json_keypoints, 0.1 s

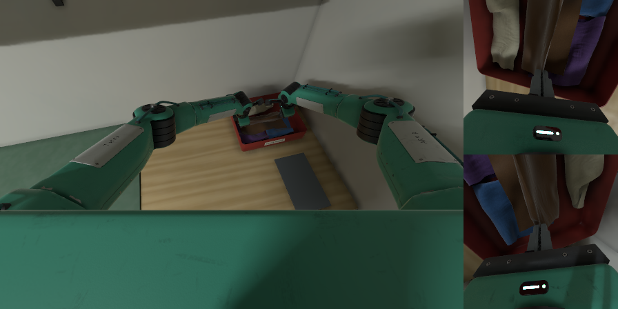R 791 -266 84, 32 -6 -95, 93 23 30, 3. L 738 -59 82, 32 -9 -94, -93 -23 -29, 2. Base. Head 0 60. Camera 125 -2 816, 50 0 -87, 0 -100 0
{"right": {"points": [753.1, -259.3, 197.6, 780.6, -269.0, 80.6, 801.7, -263.7, 87.4]}, "left": {"points": [699.6, -47.9, 195.2, 727.6, -61.1, 78.8, 748.3, -55.9, 85.3]}, "base": [0.0, 0.0, 0.000], "head": [-0.001, 1.046]}

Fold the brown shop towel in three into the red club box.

{"right": {"points": [747.4, -261.0, 191.8, 775.5, -270.7, 75.0, 795.6, -265.7, 81.5]}, "left": {"points": [695.4, -49.1, 190.0, 723.4, -62.2, 73.6, 743.0, -57.2, 79.7]}, "base": [0.1, -0.2, 0.000], "head": [0.001, 1.046]}
